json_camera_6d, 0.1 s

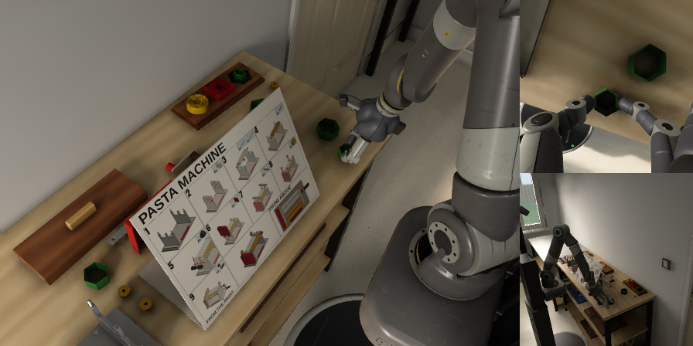R 230 -65 1170, -32 47 82, 33 -76 56, 36, tips 0 -30 176, 30 125 156, 0 29 178, -30 125 157. Base. Camera 915, 5 -61 -79
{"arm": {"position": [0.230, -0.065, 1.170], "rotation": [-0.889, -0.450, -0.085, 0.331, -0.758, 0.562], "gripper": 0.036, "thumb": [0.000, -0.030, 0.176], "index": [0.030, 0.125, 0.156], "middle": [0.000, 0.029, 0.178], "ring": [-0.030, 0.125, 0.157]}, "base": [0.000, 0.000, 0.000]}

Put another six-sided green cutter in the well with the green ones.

{"arm": {"position": [0.230, -0.066, 1.169], "rotation": [-0.889, -0.450, -0.085, 0.331, -0.758, 0.562], "gripper": 0.021, "thumb": [0.000, -0.029, 0.175], "index": [0.030, 0.122, 0.158], "middle": [0.000, 0.026, 0.177], "ring": [-0.030, 0.121, 0.160]}, "base": [0.000, 0.000, -0.001]}
